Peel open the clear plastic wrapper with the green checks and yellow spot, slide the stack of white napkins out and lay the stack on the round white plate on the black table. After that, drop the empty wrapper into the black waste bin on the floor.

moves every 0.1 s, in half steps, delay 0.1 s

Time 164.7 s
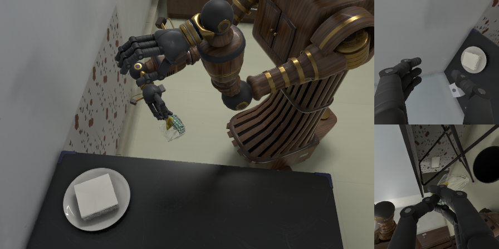C555 R481754445551524418487597521000t500497641i523492641m500512649r477497641e529730527 L469635389416542466539591516062t500540645i523461647m500461647r477460647e541691421

R500536500e498538500 L502538500e500538500
R500536500e500538500 L500536500e500538500
R500536500e500538500 L500534500e498536500
R500536500e500540500 L502536502e498536500
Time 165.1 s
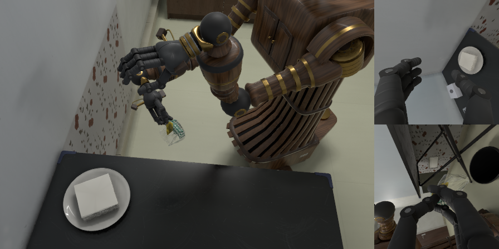C555 R481762445551524417487597521000t500497641i523492641m500512649r477497641e529738527 L469644389416542466539591516062t500540645i523461647m500461647r477460647e541700421

R500540500e500542500 L502540500e500542500
R502544500e500542500 L500544500e500544500
R502542500e500540500 L500542500e500542500
R500538500e500538500 L500538500e500540500
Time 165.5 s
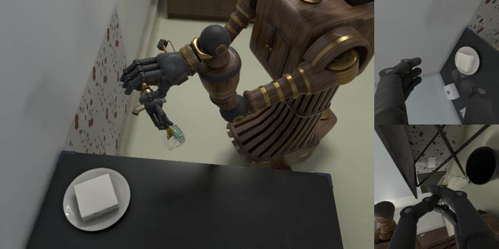C555 R481773445551524418487597521000t500497641i523492641m500512649r477497641e529750527 L469654389416542466539591516062t500540645i523461647m500461647r477460647e541711421

R500536500e498538500 L502536500e500538500
R500534500e500540500 L502534500e498536498
R500538500e500542500 L500538500e500540500
R502540500e500542500 L500540500e500540500
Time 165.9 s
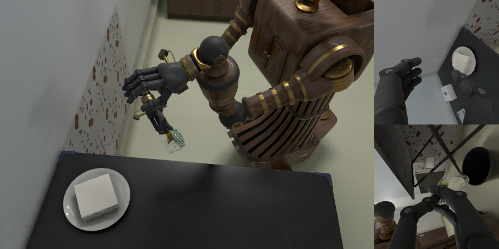C555 R481780445551524417487597521000t500497641i523492641m500512649r477497641e529756527 L469661389416542466539591515062t500540645i523461647m500461647r477460647e541717421

R500538500e500540500 L500540500e500540500
R500540500e498540500 L502540500e500542500
R500540500e500540500 L502540500e500542500
R500538502e500540500 L500538500e500538500
